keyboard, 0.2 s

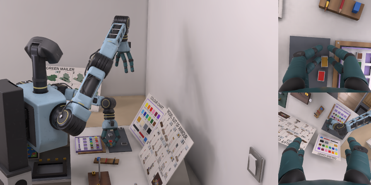R -77 468 1845, 0 100 0, -63 0 78, 112, tips 19 -66 131, 19 66 131, -19 66 131, -19 -66 131. L -130 902 1867, 9 93 -35, -97 0 -24, 10, tips 19 14 131, 19 -12 130, -19 -17 131, -19 16 131. Base. Camera 931, 1 31 95, 100 -2 0

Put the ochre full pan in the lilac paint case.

L> a13 r22 w6 k1 e1 l1 z4 middle 0 1 1 ring 0 0 1
